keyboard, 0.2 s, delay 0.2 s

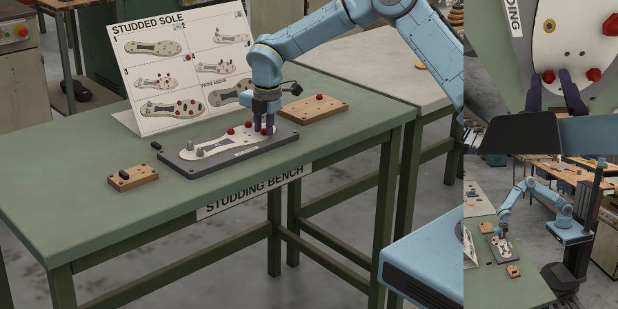R 71 689 1490, 0 100 0, -75 0 66, 26. Base. Camera 1608, -1 45 89, 100 3 0

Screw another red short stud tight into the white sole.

> w1 q1 x26
